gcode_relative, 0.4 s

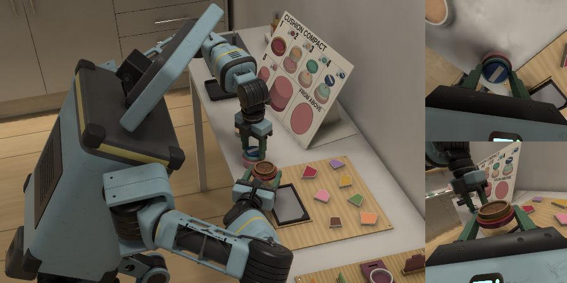R 456 -36 80, 57 82 0, 82 -57 -1, 70. L 465 105 50, 0 0 -100, 50 -86 0, 58. Base. Camera 74 -1259 1196, 15 77 -61, 97 -23 -5

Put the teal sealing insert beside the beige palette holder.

T1 G91 G1 X0.0 Y0.0 Z0.0 A0.0 B0.0 C0.0 S60.8
T2 G91 G1 X0.0 Y0.3 Z0.1 A0.0 B0.0 C0.0 S82.4
